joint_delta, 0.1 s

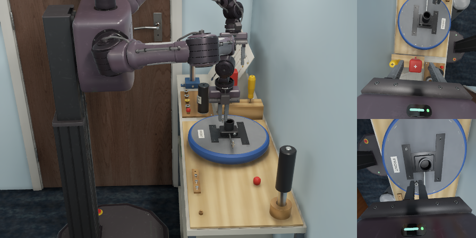R joints 103 25 -112 101 -71 9 78, 463 -86 157, 0 0 -100, 100 -5 0, 10. L joints 122 41 -126 91 -59 37 51, 543 179 265, -2 -34 -94, -100 5 0, 67. Torso joints 730. Base. Camera 179 -1620 1035, 7 87 -50, 100 -8 0

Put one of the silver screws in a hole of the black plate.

R514406474393526551491490 L501500500500500501500500 B500500500
